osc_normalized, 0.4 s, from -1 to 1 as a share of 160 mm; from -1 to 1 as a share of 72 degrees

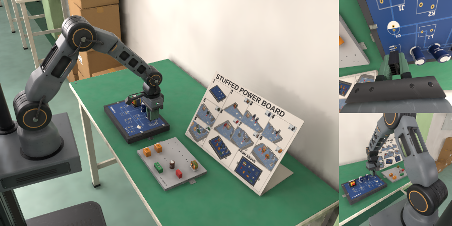R 516 40 877, 1 0 -100, -14 99 0, 19. Base. Camera 132 -1048 1703, 32 75 -58, 92 -38 1

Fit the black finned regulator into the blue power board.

[0.001, 0.012, -0.030, 0.000, 0.000, -0.007, 1.00, 0.000, 0.000, 0.000]
